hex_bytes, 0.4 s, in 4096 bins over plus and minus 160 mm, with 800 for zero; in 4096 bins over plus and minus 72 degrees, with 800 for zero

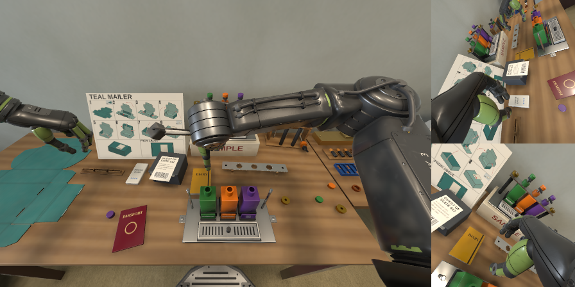R -21 335 300, 2 100 0, 0 0 100, 63, tips 15 8 125, 24 85 125, 7 86 126, -10 40 66, -21 39 60. L -397 293 294, 0 100 0, -88 0 -47, 14, tips 15 -32 124, 23 -61 126, 7 -61 125, -10 -40 66, -21 -39 59. Base. Head 0 43. Camera 531, 0 68 73, 100 0 0

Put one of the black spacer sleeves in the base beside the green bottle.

6E38CC78C7FB7FC8828A28018648007FA7A38018017A1801800800800800800800801804800800800800DAF800800800800800800800800800800800800800800800800800800800800
